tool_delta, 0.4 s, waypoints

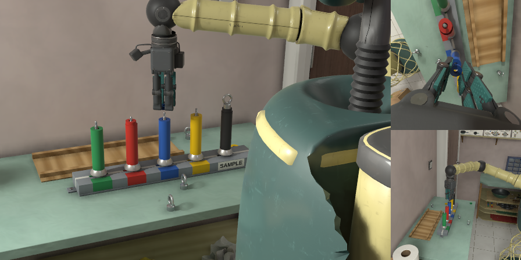R -70 498 1401, 0 100 0, 12 0 99, 23. Base. Camera 709, 1 38 92, 100 -2 0

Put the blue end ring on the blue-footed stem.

R500500518500500499477 B500500500
